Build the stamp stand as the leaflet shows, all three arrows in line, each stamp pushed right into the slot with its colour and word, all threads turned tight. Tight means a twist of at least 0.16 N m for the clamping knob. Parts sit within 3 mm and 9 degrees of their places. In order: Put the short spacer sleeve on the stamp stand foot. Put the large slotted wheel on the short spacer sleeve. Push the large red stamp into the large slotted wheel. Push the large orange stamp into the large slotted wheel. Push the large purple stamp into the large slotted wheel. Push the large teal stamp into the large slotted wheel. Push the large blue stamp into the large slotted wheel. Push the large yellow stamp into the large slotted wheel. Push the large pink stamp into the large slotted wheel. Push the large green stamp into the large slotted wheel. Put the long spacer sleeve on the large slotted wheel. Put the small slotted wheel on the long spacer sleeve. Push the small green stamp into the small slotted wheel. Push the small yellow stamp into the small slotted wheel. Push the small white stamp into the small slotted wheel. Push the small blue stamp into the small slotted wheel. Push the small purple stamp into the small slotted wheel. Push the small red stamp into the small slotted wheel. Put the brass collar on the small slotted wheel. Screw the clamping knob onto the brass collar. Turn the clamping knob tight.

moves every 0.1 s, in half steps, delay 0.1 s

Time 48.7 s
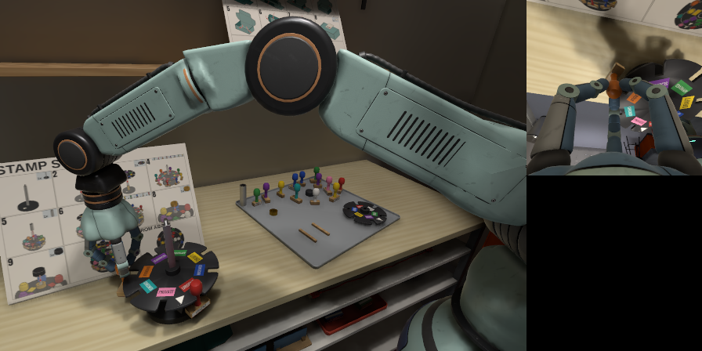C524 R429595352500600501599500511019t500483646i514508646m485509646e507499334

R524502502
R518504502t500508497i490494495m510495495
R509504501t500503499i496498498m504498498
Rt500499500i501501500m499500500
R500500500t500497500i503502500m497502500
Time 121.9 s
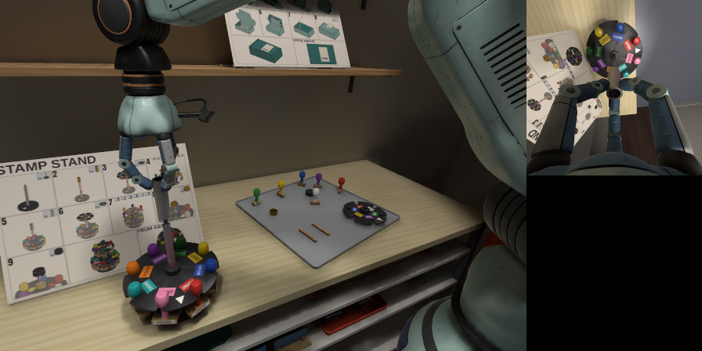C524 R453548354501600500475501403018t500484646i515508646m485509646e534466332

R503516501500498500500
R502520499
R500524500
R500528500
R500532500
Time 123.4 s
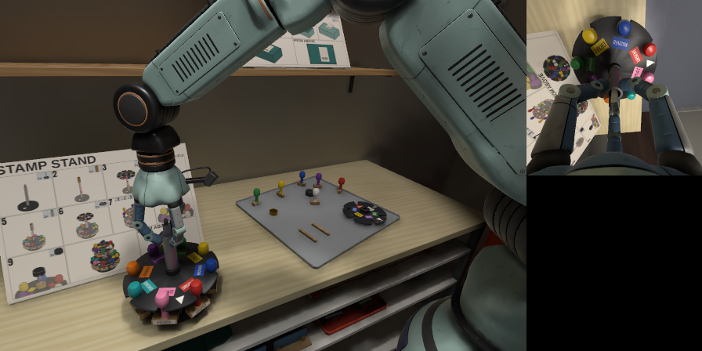C524 R453578354501600500477500403020t500483646i515509646m484509646e526474334

Rt500497500i503502500m497501500
Rt500495500i504502500m496502500
Rt500493500i506503500m494504500
Rm496503500
Rm498501500
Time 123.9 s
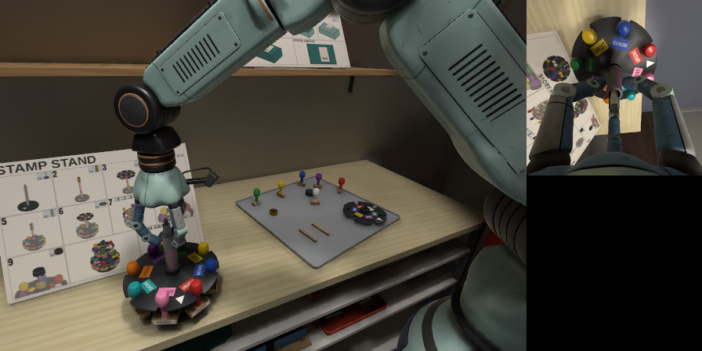C524 R453578353501600500477500403033t500475646i521512646m478513646e526473334

hold
hold
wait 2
R500486504t500496500i503502500m497502500
R500472513
R507462529500502500500
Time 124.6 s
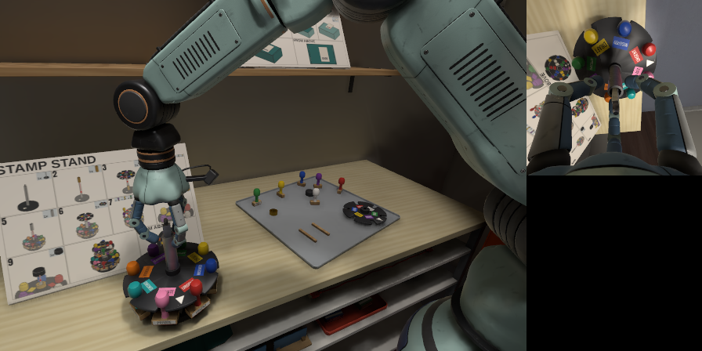C524 R453575355501600500477501403040t500472646i524514646m476514646e527473335

R513460553
R526466580500502500500
R539476597
R553486602500504500500
R566494597
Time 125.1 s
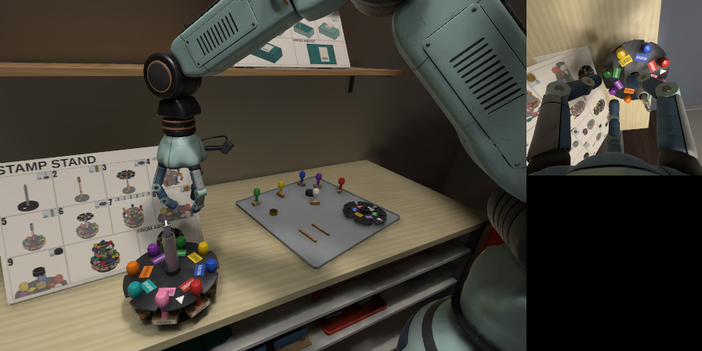C524 R462567376500600500474500403042t500471646i525514646m475515646e534470342

R579502585502504499500
R588508574502504499500
R596510562
R604512555500504500500
R605514546502506499500
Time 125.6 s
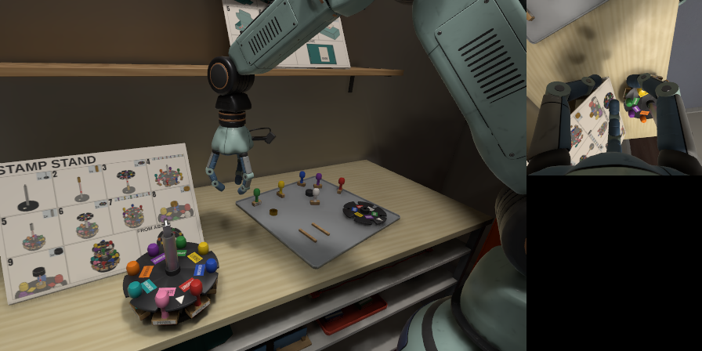C524 R487569396500600500471500404042t500471646i525514646m475515646e546465349

R608516543501504497500
R609518540499504498500
R608520538
R610522536502504499500
R610522536502504499500
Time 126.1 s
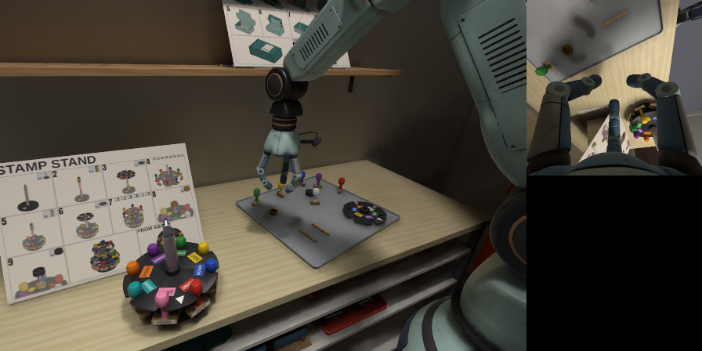C524 R517575407500600500467500406042t500471646i525514646m475515646e559460351

R607522534501504497500
R608524536501504497500
R607524539499504498500
R605526540500504500500
R604528544502504499500
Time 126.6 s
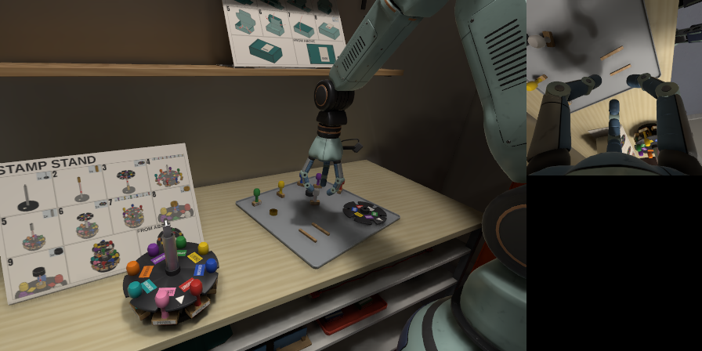C524 R547581417500600499464499407042t500471646i525514646m475515646e569460357

R603530547
R601532552501502497500
R595534554501502497500
R591540555
R590546556
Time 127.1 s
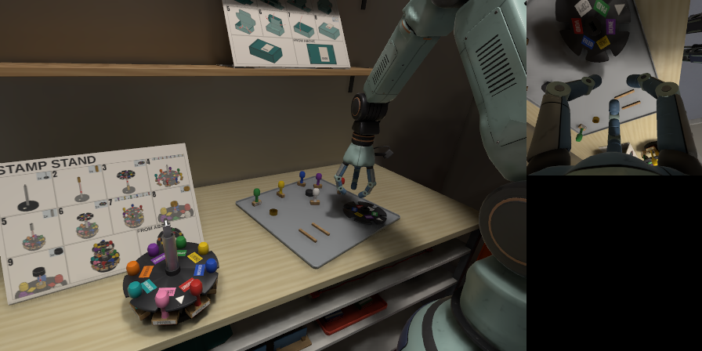C524 R574591431500600500462500407042t500471646i525514646m475515646e578467370

R574550549
R553550538
R531544525502502499500
R515534511
R505520502
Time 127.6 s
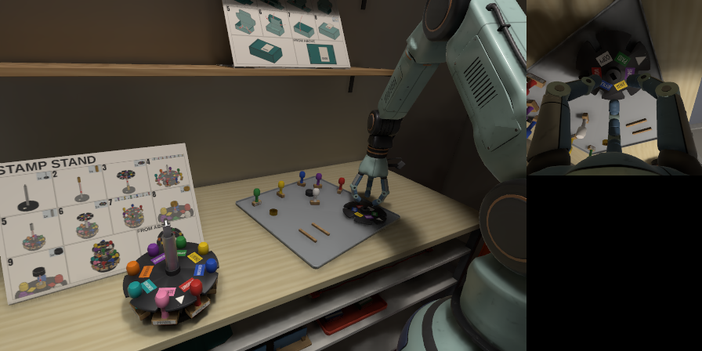C524 R588603440500600500461500408042t500471646i525514646m475515646e584476382

R500506500
hold
hold
R498516501497500499500
R498530501497498499500
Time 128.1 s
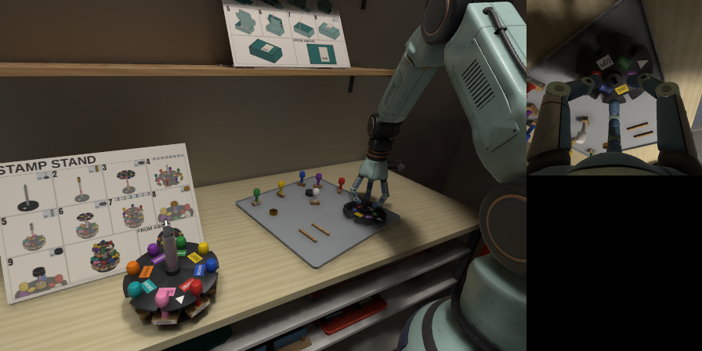C524 R588605440501600500461500408042t500471646i525514646m475515646e584478383

R498534501t500505499i494497499m505497499
R500530500t500502500i498499500m502499500
R500518500t500506499i493496498m507496498
Rt500499501i501500501m499501501
Rt500499501i502501501m499501501
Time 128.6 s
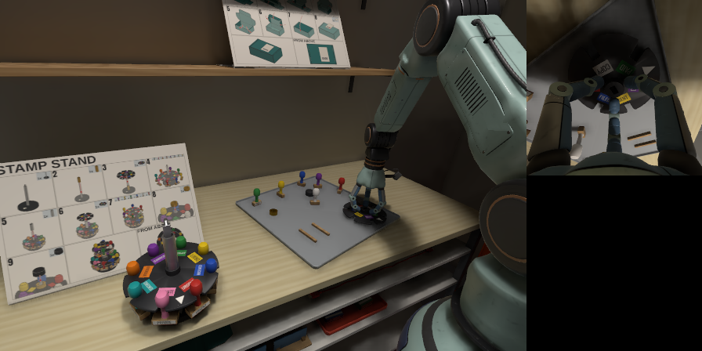C524 R587611440501600499462499407034t500474646i521512646m478512646e583481386

Rt500503500i498499501m502499501
Rt500505500
Rt500505500i496498500m504498500
Rt500504500i496498500m504498500
Rt500503499i496497498m504498499
Rt500509496i488492494m511493494
Rt500515492i480488488m519489489
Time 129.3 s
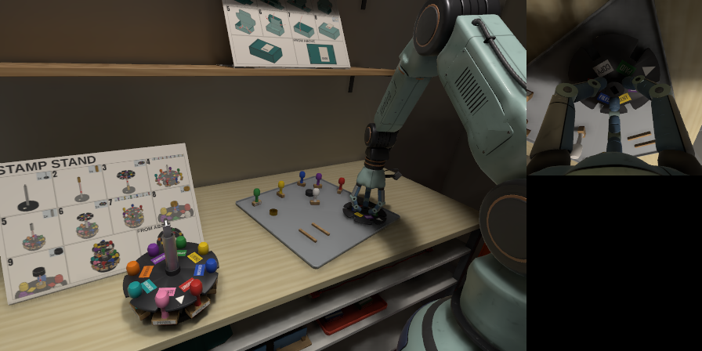C524 R587611440501600499462500407026t500479647i518511647m482511647e583481386

Rt500516492i480488488m520489488
R500500500m519489489
hold
hold
R489490493
R477480485
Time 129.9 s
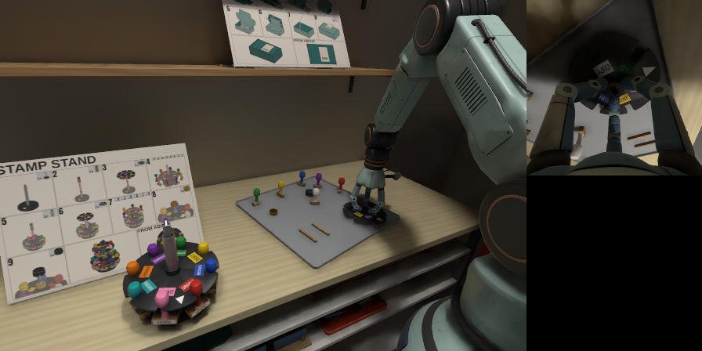C524 R587611440501600499462499407024t500481646i517510646m483510646e583481385

R457470471
R438460461500502500500
R422454452
R413452445498502501500
R410452444498504501500
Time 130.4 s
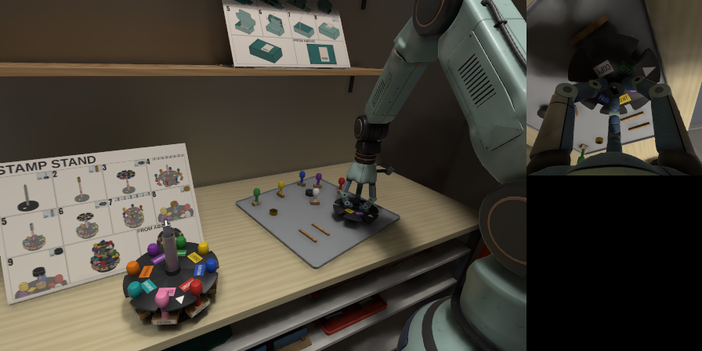C524 R571601430501600500461500408024t500481646i517510646m483510646e574470374

R410452444
R410454442498504501500
R408454443498504501500
R409454445498504501500
R408454443498504501500
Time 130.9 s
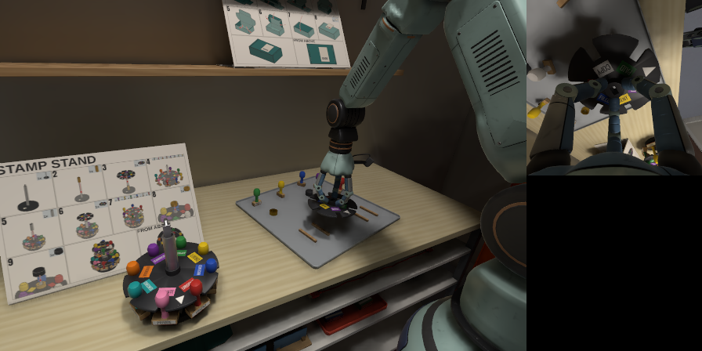C524 R546588415501600499458500409024t500481646i517510646m483510646e566461358

R408454443498504501500
R408452443498504501500
R409452445498504501500
R409452445498506501500
R409454445
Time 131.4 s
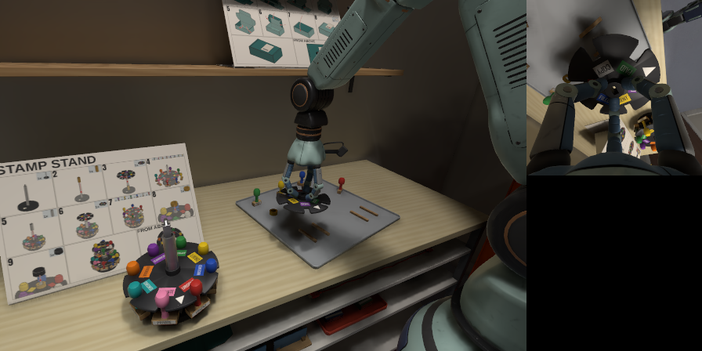C524 R521575399502600499454500411024t500481646i517510646m483510646e561457346

R407452445499504503500
R409452447499504503500
R409450445498504501500
R410450444498504501500
R409450445498504501500
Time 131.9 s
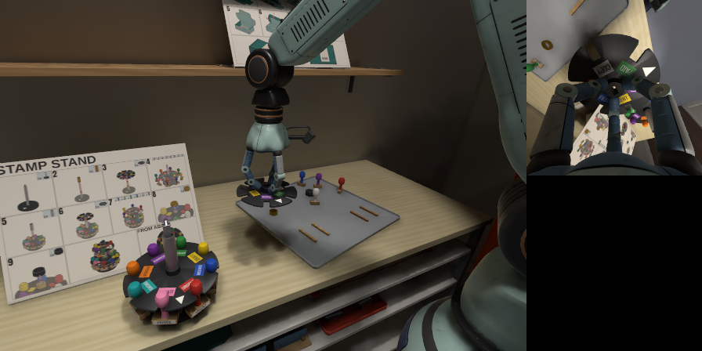C524 R496562384502600499450500413024t500481646i517510646m483510646e556456339

R410454442498504501500
R409462440500504500500
R408476437
R404490434498502501500
R409504436
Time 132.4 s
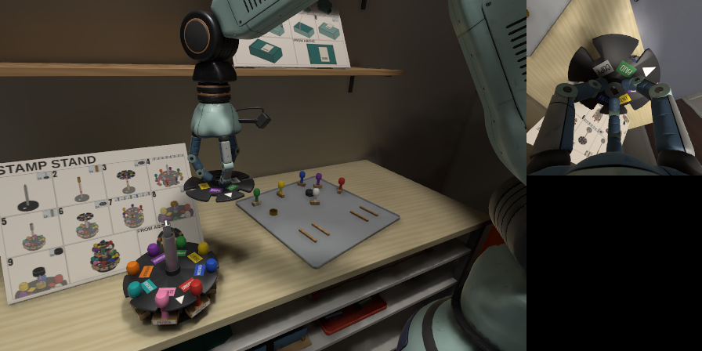C524 R471552367502600499447501415024t500481646i517510646m483510646e543461335

R415514440499502503500
R436526454
R456534469
R477532485
R491526493
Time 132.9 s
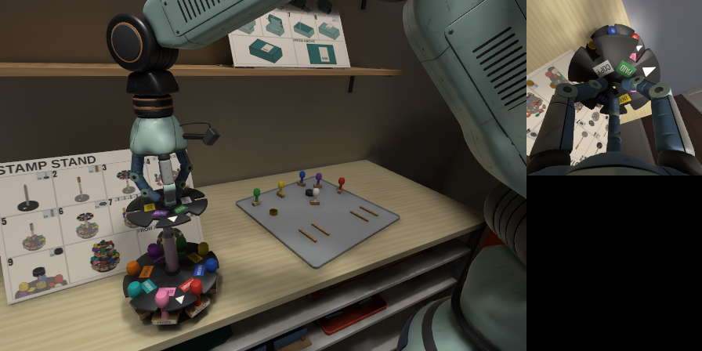C524 R453558354502600499446500416024t500481646i517510646m483510646e531469333

R497516497
hold
hold
hold
R504504500502500499500
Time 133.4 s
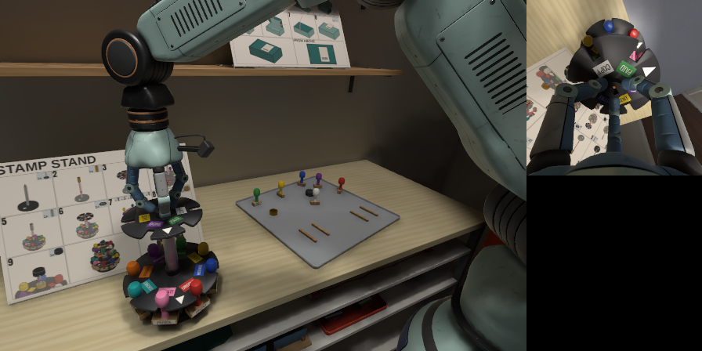C524 R452561353501600499446499416024t500481646i517510646m483510646e531469333

R506510500504498500500
R504516500
R501518502i480489488m519490489
R501522502
R500520500
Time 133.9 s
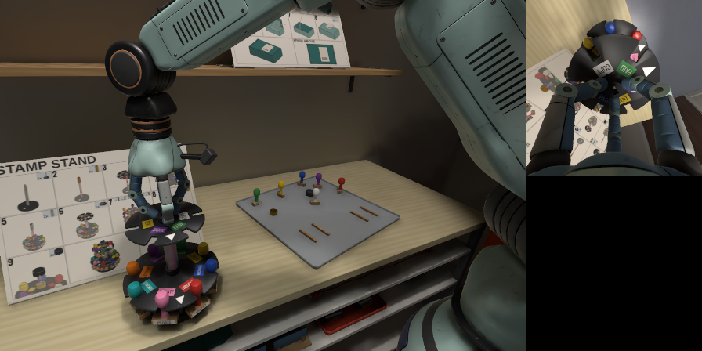C524 R453566354501600500447501415024t500481646i517510646m483510645e530470333

R500518500
R500516500
R500518500
R500516500
R500514500
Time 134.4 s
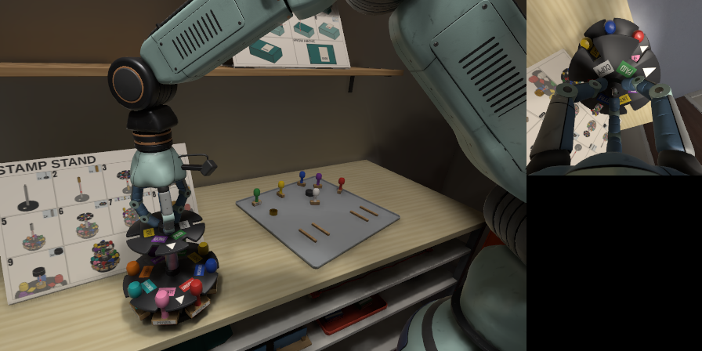C524 R453570353501600500447501415024t500481646i517510646m483510645e529471334

R500512500t500511495i485491492m515493492
R500508500t500504499i495497498m505497498
Rt500499500i501501500m499500500
Rt500497500i502501500m497501500
Rt500495500i504502500m496502500
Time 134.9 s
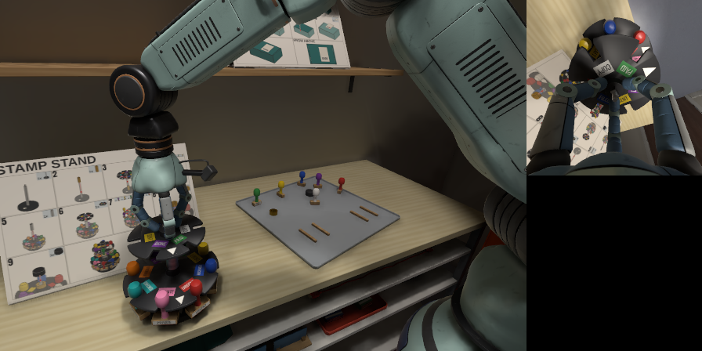C524 R453572353501600500447501415028t500479646i519512646m480511646e528472334

Rt500492500i506503500m494504500
Rt500494500
Rm497502501
hold
hold
hold
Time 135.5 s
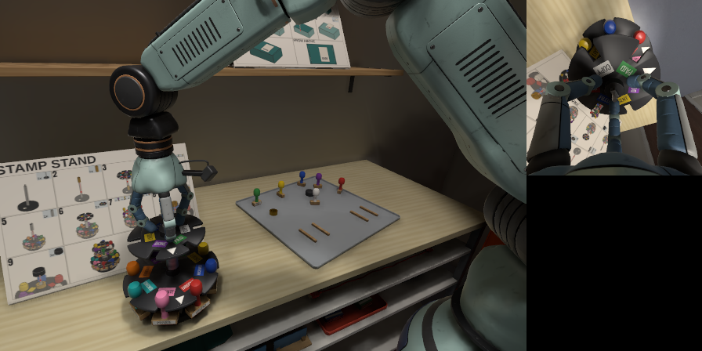C524 R453572353501600500447501415042t500471646i525515646m475515647e528472334

hold
R504486505t500501500i499499500m503498499
R508472514t500506498i492495497m510494496
R515464535t500501500i498498500m503498499
R526466557t500507498i491495497m509495497
R540484579t500500501i499500501m500500501
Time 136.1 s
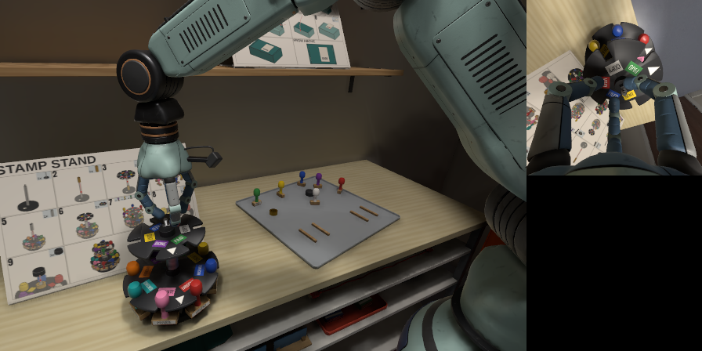C524 R456565361501600500447501415030t500475645i520511645m481511644e532469336

R552508594t500507498i491495497m508495497
R555530601500498500500t500497502i505503503m494503503
R552542598i506503502
R549546597
R547544602500498500500
